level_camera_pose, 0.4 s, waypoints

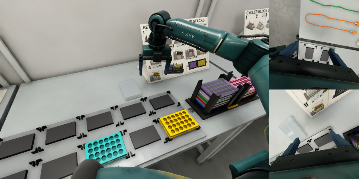R 86 333 475, 0 100 -1, 100 0 4, 104. L -495 279 30, -1 100 -2, -31 2 95, 104. Base. Head -18 43. Camera 443, 0 68 73, 100 0 0
R521583369500600499600500504104 L376570258499600498469502595104 B500500500 E500500

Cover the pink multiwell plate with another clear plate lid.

R493593370500600500594500535104
